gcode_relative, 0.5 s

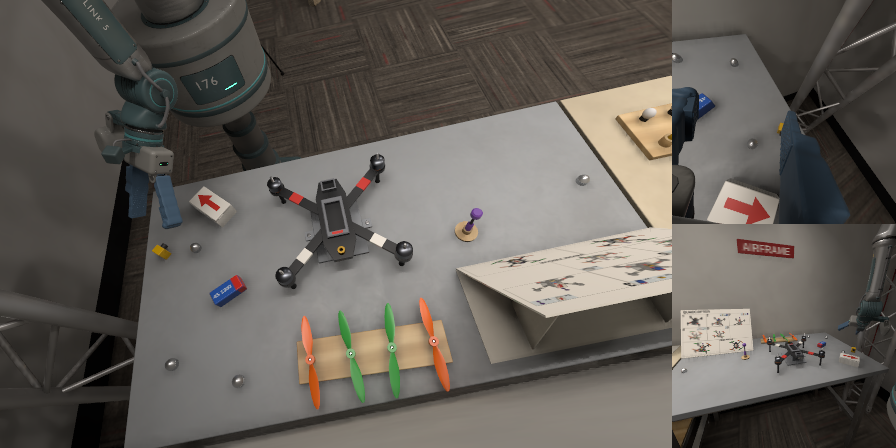R 465 -259 165, 42 -61 -67, -83 -55 -2, 90. Base. Camera 963 25 684, -45 10 -89, 45 89 -12

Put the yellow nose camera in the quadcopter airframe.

M100 (base) -4.3 -47.7 0.0
